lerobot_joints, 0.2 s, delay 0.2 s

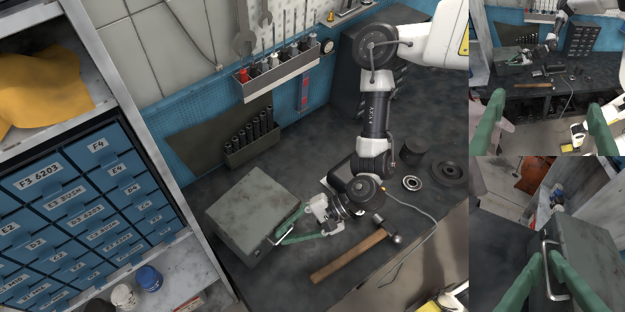R joints 65 68 -102 107 35 -54 -145, 554 -517 135, 79 -30 -54, 14 -77 63, 8. L joints 93 45 -55 108 -66 36 -123, 467 86 489, -25 -85 -47, -96 29 -2, 124. Torso joints 514. Camera 756 -269 950, -24 -55 -80, -84 54 -12
{"right_j1.pos": 65.5, "right_j2.pos": 67.5, "right_j3.pos": -101.7, "right_j4.pos": 106.8, "right_j5.pos": 35.2, "right_j6.pos": -53.7, "right_j7.pos": -144.8, "right_grip.pos": 6, "left_j1.pos": 93.2, "left_j2.pos": 45.3, "left_j3.pos": -55.0, "left_j4.pos": 107.8, "left_j5.pos": -65.8, "left_j6.pos": 36.1, "left_j7.pos": -123.2, "left_grip.pos": 100, "t1.pos": 513.7}

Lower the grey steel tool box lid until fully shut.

{"right_j1.pos": 65.4, "right_j2.pos": 67.5, "right_j3.pos": -101.7, "right_j4.pos": 106.7, "right_j5.pos": 35.2, "right_j6.pos": -53.7, "right_j7.pos": -144.8, "right_grip.pos": 17, "left_j1.pos": 93.2, "left_j2.pos": 45.3, "left_j3.pos": -55.0, "left_j4.pos": 107.8, "left_j5.pos": -65.8, "left_j6.pos": 36.1, "left_j7.pos": -123.2, "left_grip.pos": 100, "t1.pos": 513.8}
